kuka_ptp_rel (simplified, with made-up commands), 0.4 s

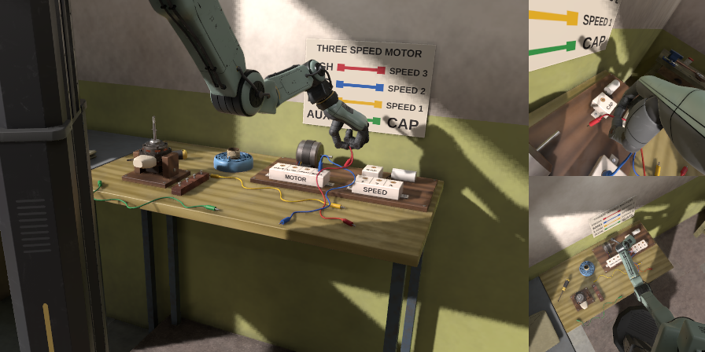R joints -48 33 63 -32 -74 75, 617 453 910, 7 17 -98, 93 -36 0, 0, tips 23 47 128, 26 61 130, 8 54 76, -14 52 68. Torso joints 741. Base. Camera 99 -926 1330, 18 93 -33, 98 -18 2

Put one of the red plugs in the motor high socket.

PTP_REL {A1 0.37, A2 -1.28, A3 5.78, A4 1.95, A5 -0.49, A6 -2.69}
